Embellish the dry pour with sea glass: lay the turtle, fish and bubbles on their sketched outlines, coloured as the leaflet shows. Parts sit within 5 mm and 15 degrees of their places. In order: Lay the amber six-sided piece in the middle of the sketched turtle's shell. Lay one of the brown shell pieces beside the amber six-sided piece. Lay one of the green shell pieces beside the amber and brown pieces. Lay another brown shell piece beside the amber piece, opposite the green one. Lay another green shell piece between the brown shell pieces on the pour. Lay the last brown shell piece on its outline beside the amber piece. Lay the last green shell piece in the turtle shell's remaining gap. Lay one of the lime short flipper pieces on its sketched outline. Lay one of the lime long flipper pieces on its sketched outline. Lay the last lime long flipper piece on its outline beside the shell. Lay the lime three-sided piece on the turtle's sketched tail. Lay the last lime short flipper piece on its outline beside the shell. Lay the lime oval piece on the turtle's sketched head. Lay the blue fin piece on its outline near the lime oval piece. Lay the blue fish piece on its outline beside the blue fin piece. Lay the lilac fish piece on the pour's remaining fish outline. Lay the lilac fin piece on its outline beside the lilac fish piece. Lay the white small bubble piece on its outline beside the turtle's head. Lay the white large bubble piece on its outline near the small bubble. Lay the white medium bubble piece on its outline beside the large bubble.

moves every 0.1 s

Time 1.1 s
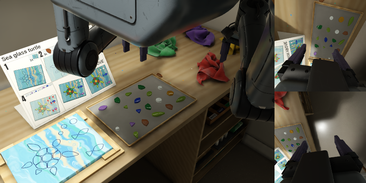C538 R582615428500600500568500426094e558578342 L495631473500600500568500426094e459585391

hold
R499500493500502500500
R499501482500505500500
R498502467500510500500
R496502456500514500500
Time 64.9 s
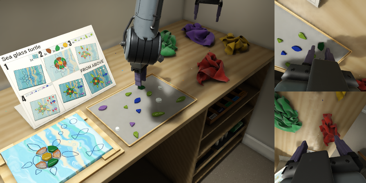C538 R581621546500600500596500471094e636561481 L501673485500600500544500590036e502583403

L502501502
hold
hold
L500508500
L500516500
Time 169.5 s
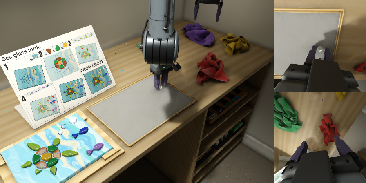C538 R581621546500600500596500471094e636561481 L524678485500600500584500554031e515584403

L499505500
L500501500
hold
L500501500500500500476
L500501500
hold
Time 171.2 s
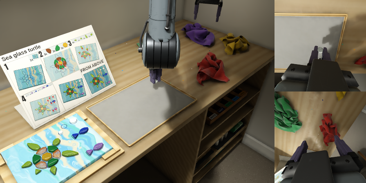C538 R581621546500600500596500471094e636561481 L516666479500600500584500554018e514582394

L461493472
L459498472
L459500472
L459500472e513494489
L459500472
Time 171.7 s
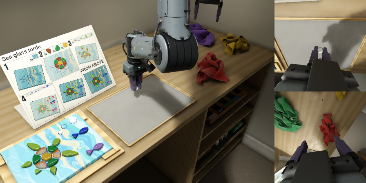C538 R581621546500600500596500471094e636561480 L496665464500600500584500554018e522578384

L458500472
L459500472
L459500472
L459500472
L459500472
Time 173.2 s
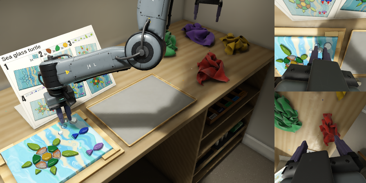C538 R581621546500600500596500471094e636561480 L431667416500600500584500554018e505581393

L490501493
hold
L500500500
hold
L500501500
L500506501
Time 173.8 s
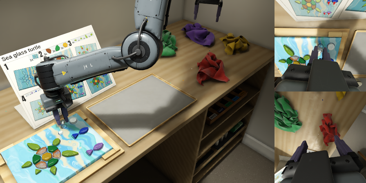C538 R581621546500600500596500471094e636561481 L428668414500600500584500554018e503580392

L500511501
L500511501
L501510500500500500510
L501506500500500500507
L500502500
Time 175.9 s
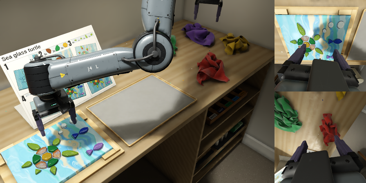C538 R581621546500600500596500471094e636561480 L433653392499600500584500554094e508579387

L506480464e494470443
L506480463e496466445
L508481465e500468456
L507482466e502469463
L506482465e502468466
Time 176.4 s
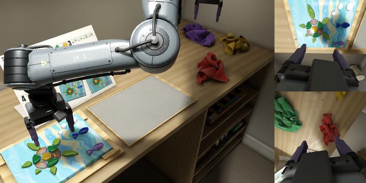C538 R581621546500600500596500471094e636561481 L438642372500600500584500554094e509562361

L506483467e502467469
L506484469e502466472
L505486472e501467476
L504487474e500468479
L504489478e500473484
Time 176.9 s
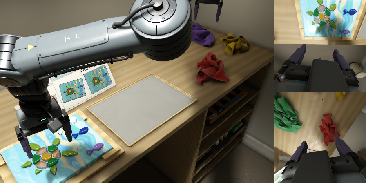C538 R581621546500600500596500471094e636561480 L441634355500600500584500554094e510544346

L504492482e502483490
L502496489
hold
hold
hold
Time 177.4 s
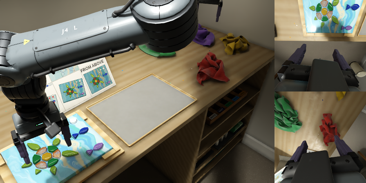C538 R581621546500600500596500471094e636561481 L442632350500600500584500554094e511539343

hold
hold
hold
hold
hold
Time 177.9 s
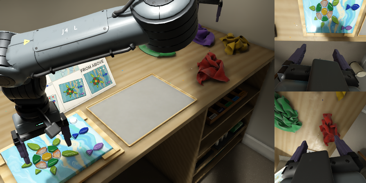C538 R581621546500600500596500471094e636561481 L442632350500600500584500554094e511540343

done
